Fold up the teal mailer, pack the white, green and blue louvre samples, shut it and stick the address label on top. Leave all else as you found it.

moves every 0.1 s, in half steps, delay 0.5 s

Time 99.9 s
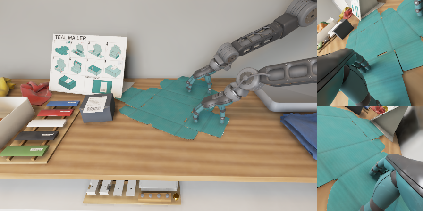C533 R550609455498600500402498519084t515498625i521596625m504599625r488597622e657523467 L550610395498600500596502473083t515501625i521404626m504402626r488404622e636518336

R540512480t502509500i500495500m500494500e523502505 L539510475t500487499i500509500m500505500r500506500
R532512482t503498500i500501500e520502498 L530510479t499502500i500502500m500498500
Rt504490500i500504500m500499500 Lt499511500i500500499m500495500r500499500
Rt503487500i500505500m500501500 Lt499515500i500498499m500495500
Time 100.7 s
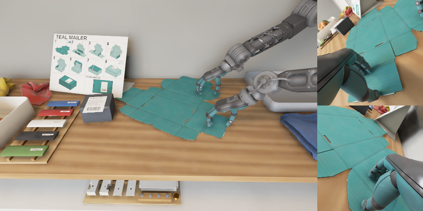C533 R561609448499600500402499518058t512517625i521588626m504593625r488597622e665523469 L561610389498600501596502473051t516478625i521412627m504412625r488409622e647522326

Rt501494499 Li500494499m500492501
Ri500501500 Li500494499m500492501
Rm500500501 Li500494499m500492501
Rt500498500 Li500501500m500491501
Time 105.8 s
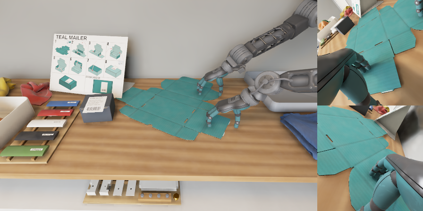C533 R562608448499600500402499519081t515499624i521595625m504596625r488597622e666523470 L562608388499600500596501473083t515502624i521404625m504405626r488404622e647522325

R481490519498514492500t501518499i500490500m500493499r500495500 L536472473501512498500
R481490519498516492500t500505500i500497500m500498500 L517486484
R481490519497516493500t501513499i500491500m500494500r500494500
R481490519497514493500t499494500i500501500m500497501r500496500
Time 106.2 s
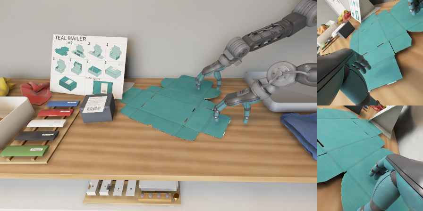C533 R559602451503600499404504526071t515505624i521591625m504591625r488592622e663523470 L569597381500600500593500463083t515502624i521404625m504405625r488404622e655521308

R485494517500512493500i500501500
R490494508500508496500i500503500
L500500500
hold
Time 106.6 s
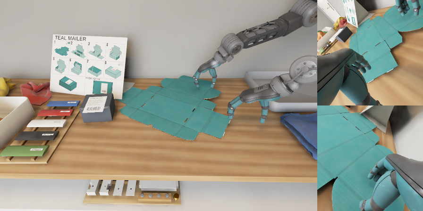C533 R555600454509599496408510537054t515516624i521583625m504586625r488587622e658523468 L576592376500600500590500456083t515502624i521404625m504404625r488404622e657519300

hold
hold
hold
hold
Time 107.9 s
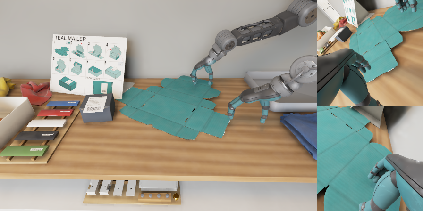C533 R553599457513599494411514543057t515511624i521583625m504583626r488583622e655522468 L576592376500600500590500457083t515502624i521404625m504404625r488404622e657519300

R497500501 B524500500
B537500500
B548500499
B557500499
B563500499
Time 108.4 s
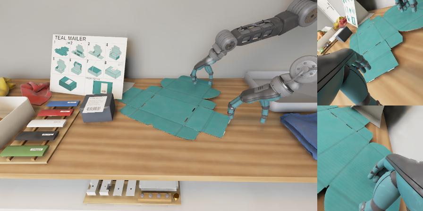C533 R553599457513599494411514543057t515511624i521583625m504583626r488583622e654522468 L575592376500600500590500457083t515502624i521404625m504404625r488404622e655519300

B565500500
B565500500
B562500500
B557500499
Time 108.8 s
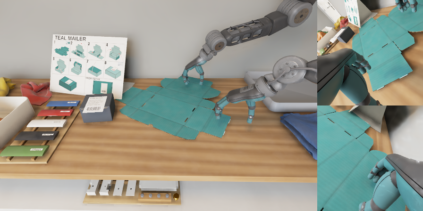C533 R536599458513599494411514543057t515511624i521583625m504583626r488583622e635522468 L559592376500600500590500456083t515502624i521404625m504404625r488404622e637519301

B549500499
B539500500
B527500500
B514500500
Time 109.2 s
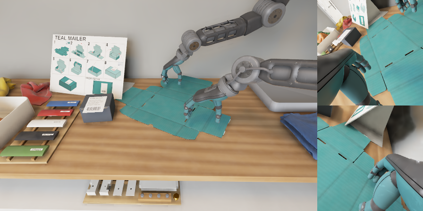C533 R508599458512599494411514543057t515511624i521583625m504583626r488583622e608522469 L531592377500600501590500456083t515502624i521404625m504404625r488404622e609519301

hold
hold
hold
hold
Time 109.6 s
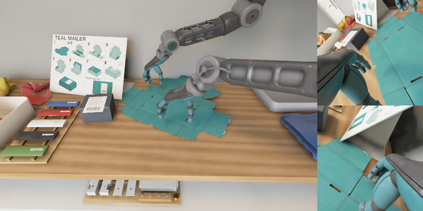C533 R488598459512599494411514543057t515511624i521583625m504583626r488583622e590522469 L511592377500600501590500456083t515502624i521404625m504404625r488404622e592519302

hold
hold
hold
hold
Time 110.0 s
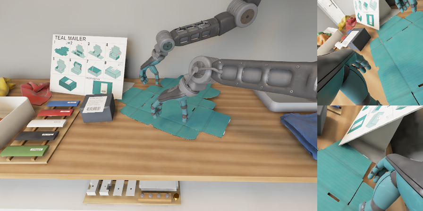C533 R487599459513599494411514543057t515511624i521583625m504583626r488583622e590522469 L510592377500600500590500456083t515502624i521404625m504404625r488404622e591519302

hold
R493516515 L514490485500504500500
R488530528 L529480469500506500500
R489538526 L543470449500510500500
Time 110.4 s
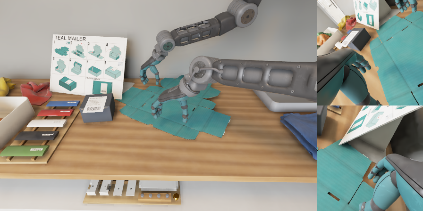C533 R487599459513599494411514543057t515511624i521583625m504583626r488583622e589522469 L510592377500600500590500456083t515502624i521404625m504404625r488404622e591519302

R492538516 L551462440500514500500
R497534505 L559456431500516500500
R499526497e486496503 L563456429500516500500t500499500i500501500m500501500
R503516488e491496506 L571458431498518499500
R505508480e498498503 L575460436499518497500r500501500
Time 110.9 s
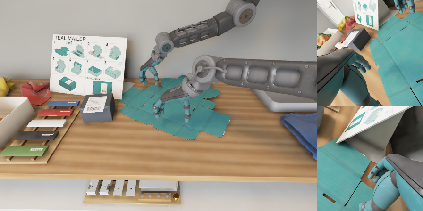C533 R485603462513599494411514544057t515511624i521583625m504583626r488583622e586521469 L513589373500600500589500454083t515502624i521404625m504404625r488404622e594516293

R509506470498500499500m500501500 L584464444501520498500
R512506465 L592470451500522500500r500502500
R522506469i501500500e510504499 L599478465500524500500t500495500i500503500m500502500r500501500
R531506470e518504504 L603484475501524498500t499500500i500501500m500501500r500502500
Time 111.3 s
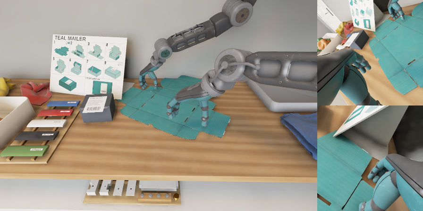C533 R484609463512599494411513544056t515511624i521582625m504582625r488583622e583520470 L526580359499600500583501444082t515502625i521404625m504404625r488404622e601503274

R537506471499498497500t501499501 L607492484499526497500t500492500i500505500m500503500
R540506470i501497501 L609496492498526499500t500501500i499500500m500501500r500502500
R540506470 L609500499500526500500t500494500i500503500m500502500
R541508471500498500500t499498500i501496500 L610502505501524498500t500501500i501500500r500502500
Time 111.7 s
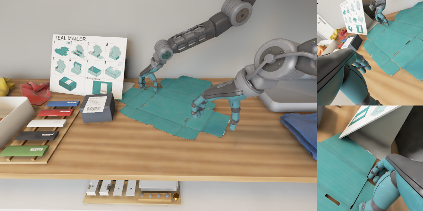C533 R485609458512599494411513544057t514511624i520584625m504583625r488583622e584521469 L544573348499600500573501432081t515501625i521405625m504405625r488405622e606485260

R541508471 L610504505501524498500t500495500i500503500m500502500r500502500
R537508474499498497500t499503500i500499500m500499500r500496500 L609506507498526499500t500501500i499500500m500501500r500502500
R525506483t499509499i500498500m500497499 L603504505498524499500t500495500i499503500m500502500r500502500
Rt499512499i500497500 L591502505500522500500t500501500i501500500m500501500
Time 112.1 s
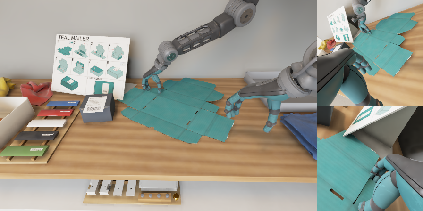C533 R491609453512599494411513543057t516512625i521585626m504583625r488583622e590522469 L566571345499600500559500419074t515497625i521408625m504407625r488407622e610473254

Rt499508499i500496500 L575502504501518498500t500496500i501503500m500501500
R508506495t500505499m500497500r500498500 L554502503501512498500t500503500i501500500m500501500
Rt500501500i500496500m500496500r500497500 L528502501500506500500
Rt500499500 Li500499500
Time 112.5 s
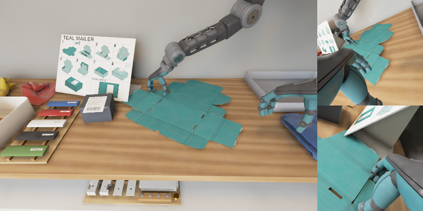C533 R497609448512599494410513542057t516512625i521585625m504583625r488581622e595523468 L589572346500600500543500410070t515495625i521410625m504409625r488409622e615469254

Ri500497500m500497500 L501500498
Rt500498500
Ri501499500m500499500
hold
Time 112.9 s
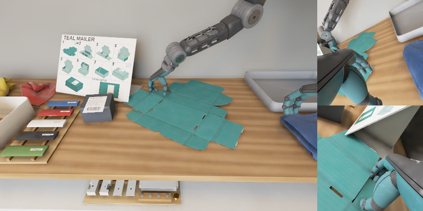C533 R498609448512599494410513542051t515518624i521585625m504582625r488579622e595523468 L602573347500600500533500406068t515494625i522412625m504410625r488410622e618468254

Rt499498500
R507506497
hold
hold
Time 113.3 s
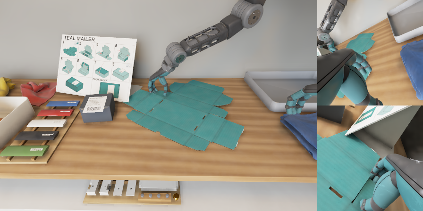C533 R498609448512599494410513542051t516517624i520584625m504581625r488577622e595523468 L603573347500600500533500406070t515496625i521411625m504410625r488410622e618468254

Rt499496500m500502500r500507500
hold
hold
hold
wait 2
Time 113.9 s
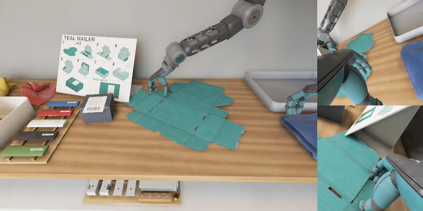C533 R498609448512599494410513542052t516515624i521584625m504581625r488578622e595523468 L603573347500600500533500406070t515496625i521411625m504410625r488410622e618468254

hold
hold
hold
hold
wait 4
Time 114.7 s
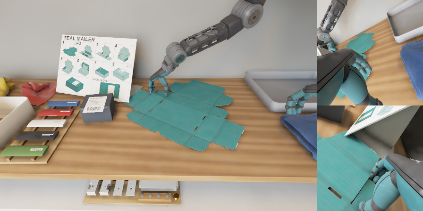C533 R498609448512599494410513542055t515513624i521584625m504582625r488584622e595523468 L603573347500600500533500406070t515496625i521411625m504410625r488410622e618468254

hold
hold
hold
hold
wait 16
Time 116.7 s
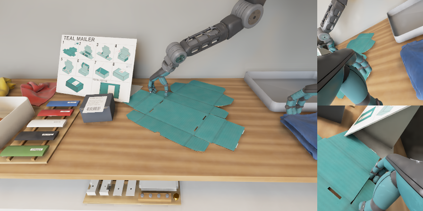C533 R498609448512599494410513542056t515512624i521584625m504582625r488584622e595523468 L603573347500600500533500406070t515496625i521411625m504410625r488410622e618468254

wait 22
R500486500 L480506509
R493466503 L458512519500498500500
R481452507496508502500 L432520533500496500500
R480456506491518506500t500501500r500498500 L416524540500494500500
R484474499488526509500i500498500m500499500 L406526545500494500500
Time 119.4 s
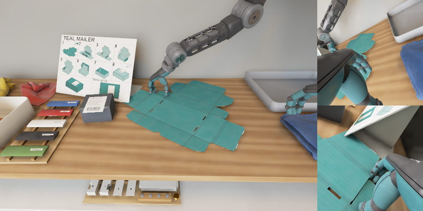C533 R498609448512599494410513542057t515512624i521584625m504582625r488584622e595523468 L603573347500600500533500406070t515496625i521411625m504410625r488410622e618468254

R485490493486530510500i500499500m501500500r500497500e501502491 L403528546
R485498490485532512500t500506500i500497500m500499500e494500501 L400528546500496500500
R483498497485532512500t500502500i500497500m500497500r500498500e494498506 L398526547500494500500
R486498496485532512500t500507500i500496500m500498500e493498503 L400526546500492500500
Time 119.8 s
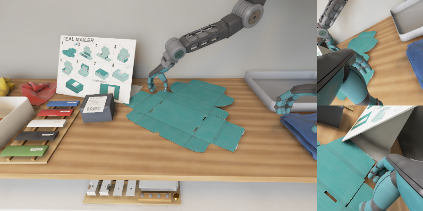C533 R496602448511599492412513546056t515512624i521583625m504582625r488584622e596523469 L593576352500600500535500406070t515496625i521411625m504410625r488410622e614478257

R488498493485534512500t500499500m500497500r500498500e494498501 L400528546500494500500
R486498492485534512500t500505500i500497500m500499500e493500500 L400528546500494500500
R486498492484532511500t500499500i499500500r500498500e491500499 L399528548502494501500
R485498490484532511500t500504500i500498500m500499500e491498499 L400528546502494501500
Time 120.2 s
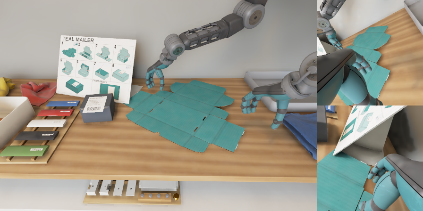C533 R492599447500598480423512562051t515515624i521581625m504582625r488581622e596523468 L572582362500600500538500407070t515496625i521411625m504410625r488410622e605493265

R486500492485532512500t500499500i500499500m500499500r500498500e489498498 L400528546500494500500
R486500492485532512500t500504500i500497500e490500496 L400528546500494500500
R486500492485532512500t500499500i500499500m500497500r500498500e489500495 L400528546500494500500
R487498490485532509500t500504500i500497500m500499500e487498494 L403530546499494502500
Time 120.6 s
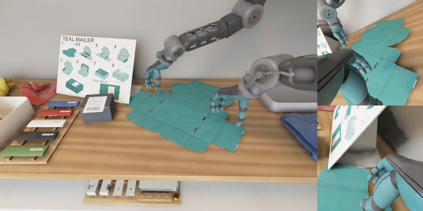C533 R489599445486595472439514578045t515518624i521578625m504579625r488579622e594523468 L551588372500600500542499409070t515496625i521411625m504410625r488410622e594504276

R487498490485532509500t500499500i500499500m500497500r500498500e485498493 L408536546
R486498492485532512500t500504500i500497500m500499500e485498493 L430550541502496501500
R486502492485532512500t500499500i500499500m500497500r500498500e485500490 L451558533
R487500490485532512500t500504500i500497500m500499500e487500483 L477554519
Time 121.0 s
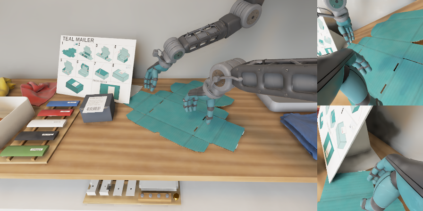C533 R485598443470589466457519588042t515520624i521576625m504578625r488577622e592523468 L530594382501600500546500411070t515496625i521411625m504410625r488410622e581511290

R487500487485532512500t500499500i500499500m500498500r500498500e492502471 L489542510499500502500
R488500485484534511500t500504500i500497500 L496534502
R487500487484534511500t500499500i500499500m500498500r500498500 L502528501
R485498490486532510500t500504500i500498500m500499500 L505524496i499498500
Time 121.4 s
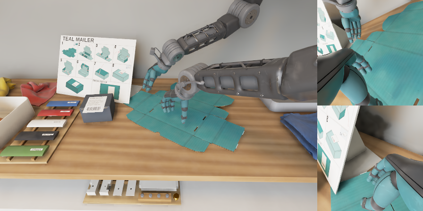C533 R482598441455582466476526594038t515522624i521573625m504575625r488575622e589522466 L513603391501600500549500413070t515496625i521411625m504410625r488410622e570514306

R487500490486532510500t500499500i500500501m500498500r500498500 Lt500498500i499496500
R489500488485532512500t500504500i500498500m500499500 Li499494500m500499501
R489500488485532512500t500499500i500499500m500498500 Lt500497500
R489500491488528509500 Lt500496500i498493500m500498501
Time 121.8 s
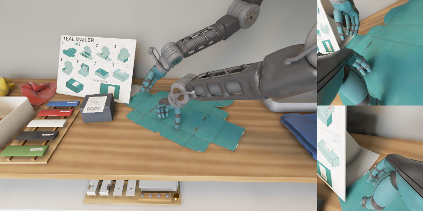C533 R478597439440574469497536593034t515523624i521571625m504573625r488573622e588523459 L510610394500600501549501413069t515496625i522414625m504411625r488410622e568515312

R491500492491522506500i500501500 Li498492500
R495498497495512504500
Lt499496500i499493499
Lt499496500
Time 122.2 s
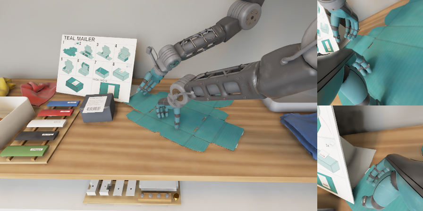C533 R475597437428565477514546588030t515525624i521570626m504571625r488571622e585522452 L510610395499600501548501413069t515498624i522415625m504412625r488410622e568515312

R502500501500500500500
Lt499494501i501501501
Li501504501m499498502
Li501505501
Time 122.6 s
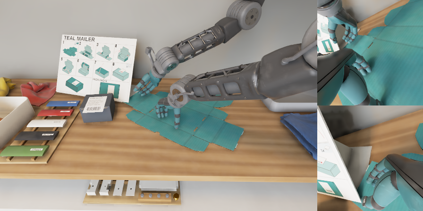C533 R473597436422561483523552582031t515524624i521570626m504570625r488571622e583522449 L510610394499600501548501413071t516497624i520411626m504411625r488410622e568515312

Lt498493501i501506500
Lt499493500i501502500m499500501
R503502499 Lt500488500i500504500m500502500
Lt500483500i500506501m500503500
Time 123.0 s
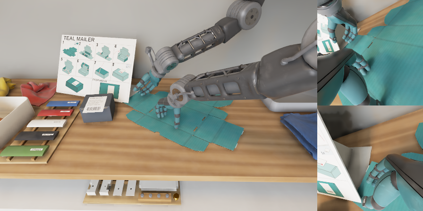C533 R473597436422561483523552582031t515524624i521570626m504570625r488571622e583522449 L509610395499600501549501413074t516498624i520407625m504412625r488410622e568515312

Lt500485500
Lt500489501i500505501m500502501
Lt500490500i500504500
Lt500492500i500503500
Lt500493500
Lt500494500m500500501
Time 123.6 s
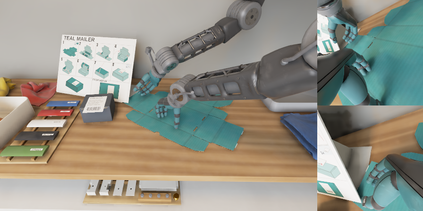C533 R473597436422561483523552582031t515524624i521570626m504570625r488571622e583522448 L509610395499600501549501413072t515497624i521409625m504411625r488410622e568515312

Lt500495500i500502500
Lt500496500i500501500
Lm500499501
Lt499497501
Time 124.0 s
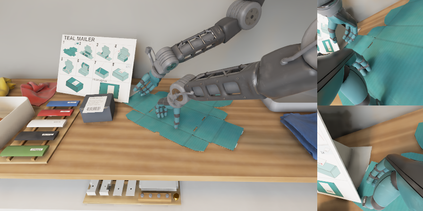C533 R473597436422561483523552582031t515524624i521570626m504570625r488571622e583522448 L509610395499600501549502413071t516497624i521409625m504413625r488410622e568515312

hold
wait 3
Lt499496500
Lt500495500i500502500
hold
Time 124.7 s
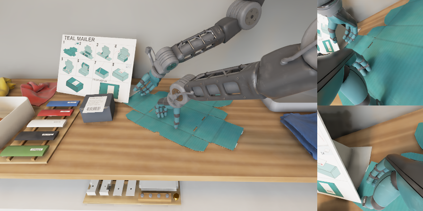C533 R473597436422561483523552582031t515524624i521570626m504570625r488571622e583522448 L509610395499600501549501413071t516497624i521409625m504413625r488410622e568515312

hold
Lt499496501i500501501
hold
Lt499497500
Lt499496500
Lt500491500i500504500m500501500
Lt500487500i500507500m500502500
Lt500489500i500506500m500501500
Lt500491500i500505500
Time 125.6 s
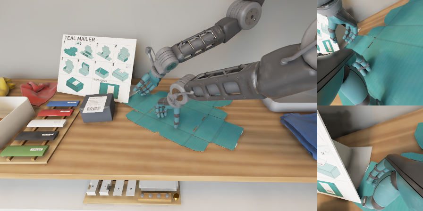C533 R473597436422561483523552582031t515524624i521570626m504570625r488571622e583522448 L509610395499600501549501413071t516496625i521409626m504413625r488410622e568515312

Lt500493500i500503500
Lt500495501m500500501
Lt499496501i500502501
hold
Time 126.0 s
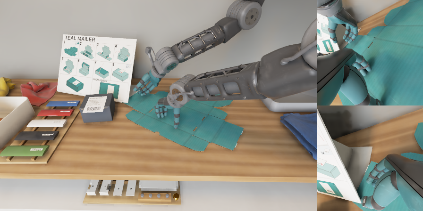C533 R473597436422561483523552582031t515524624i521570626m504570625r488571622e583522448 L509610395499600501549501413071t516496624i521409625m504412624r488410622e568515312

Lt499497500i500501500
Lt500494500i500503500
Lt500489500i500505500m500501500
Lt500487500i500506500m500502500
Lt500491500i500505500m500501500
Lt500493500i500504500
Ri500499500m500499500r500499500 Lt500495501i500502501m500500501
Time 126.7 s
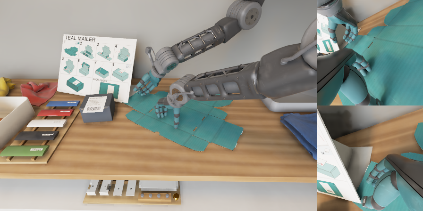C533 R473597436422561483523552582031t515524624i521570626m504570625r488571622e583522448 L509610395499600501549501413071t516496624i521409625m504412625r488410622e568515312

R492500502t500503500i500497500e485498509 L512528491t499496501
R474500507t500507499i500495499m500498500r500498500e467492512 L512534491
R461500513t500503500i500497500m500499500e455486505 L512536491t499497500i500501500
R457500513t500499500i500501500 L515536488t500491500i500502500m500499500
R460500511i500502500 Lt499488500i500502500
R463500510e453480499 Lt499490500i500501500
R474500507 Lt499492501
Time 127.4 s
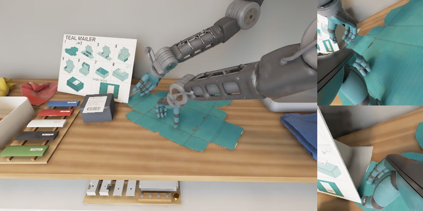C533 R470597436422561483523552582027t515526624i521567625m504569625r488570622e580521450 L509610395499600501549501413070t516498624i521411626m504414625r488410622e567515312

Lt499494501i500501501m500498501
Li499500501
Rm500499500r499499500 L517536487t499495500
Rt500504500i500496500m500496500r499495500
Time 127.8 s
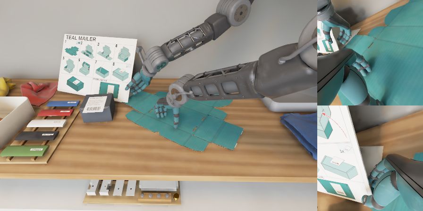C533 R461596439422561483523552582027t515526624i521568625m504568625r488569622e570517449 L509610395499600501549501413071t516498624i521411625m504414624r488410622e567515313

Rr500495500 Li500499500
Ri500496500m500495500r500495500 Lt499496501
Rt500503500i500496500m500495500r500495500
Rt500503500i500496500m500495500r500495500
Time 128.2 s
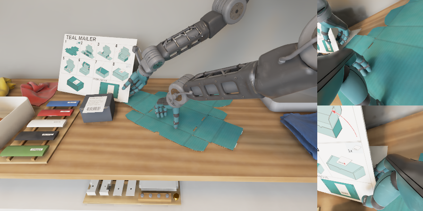C533 R459596439422561483523552582028t515525624i521568625m504568625r488568622e568516449 L509610395499600501549501413070t516498624i521411626m504414625r488410622e567515313

Ri500496500m500495500r500495500
Rt500503500i500496500m500495500r500495500
Rt500503500i500496500m500495500r500495500
Rt500503500i500496500m500495500r500494500 Lm499497501
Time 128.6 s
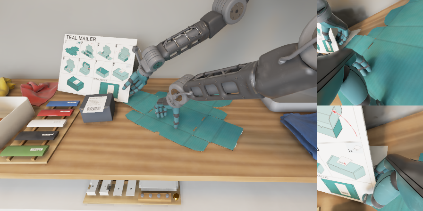C533 R459596439422561483523552582018t515529624i521563625m504563625r487562622e568516449 L509610395499600501549501413071t516498624i521411625m505414625r488410622e567515313

Rt500503500i500496500m500495500r500495500
Rt499504500i500495500m500496500
Ri500495500m500497500
Rt500504500i500496500
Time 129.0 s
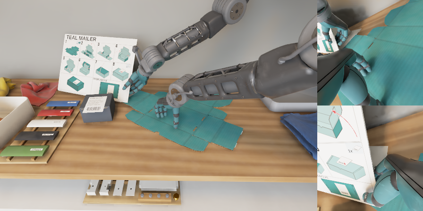C533 R459596439422561483523552582009t515533624i521558625m504556625r487556622e568516449 L509610395499600501549501413071t516498624i521411625m505414625r488410622e567515313

Rt501508497i500496498m500498498r500496500
Rt502521491i499490494m500494496
Rt504532484i498483491m501490495r501494497
Rt504533483i498483491m501490495r502493497
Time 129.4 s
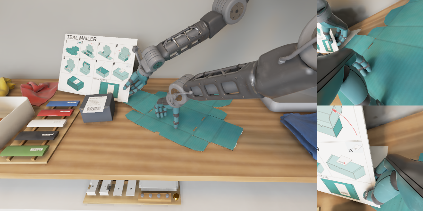C533 R459596439422561483523552582001t515536624i521553626m504552626r487551622e568516449 L509610395499600501549501413071t516498624i521411625m504414625r488410622e567515313

Rr502493496
hold
Rr501494497
hold
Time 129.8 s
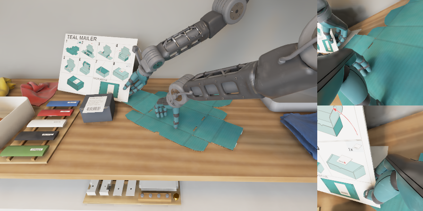C533 R459596439422561483523552582000t515538623i521551624m504551625r487550622e568516449 L509610395499600501549502413071t516498624i521411625m504414625r488410622e567515313

hold
R503502502
R507504504
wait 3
R505504508
R502504513500498500500r502493496
R499504516
R497502520
R495502523501500498500t504533483i497485493r501495497
R493502526501498498500
